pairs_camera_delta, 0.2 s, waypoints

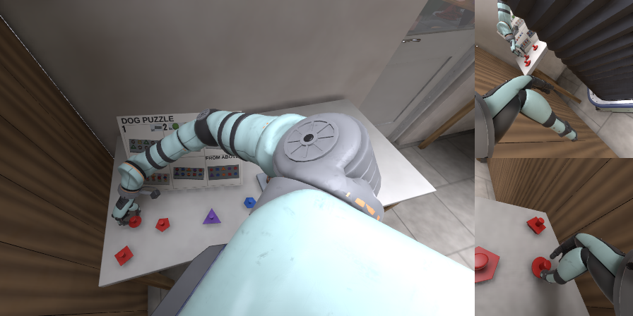R -361 206 675, -2 60 80, -67 59 -46, 16, tips 13 19 104, 13 59 106, 5 36 62. L -257 641 338, -3 60 80, 5 80 -60, 81, tips 13 10 103, 18 -89 104, 3 -90 105. Base. Head -55 52. Camera 1477, 3 -60 -80

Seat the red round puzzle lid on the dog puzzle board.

R: position x=-1 y=+6 z=+7 rotation rx=+0.1 ry=+0.0 rz=+0.1 grip=-15 thumb thumb_x=+0 thumb_y=+11 thumb_z=+0 index index_x=+0 index_y=-11 index_z=+0 middle middle_x=+0 middle_y=+0 middle_z=+0 | L: position x=+0 y=+0 z=+0 | base forward=+0 left=+0 turn_left=+0.0
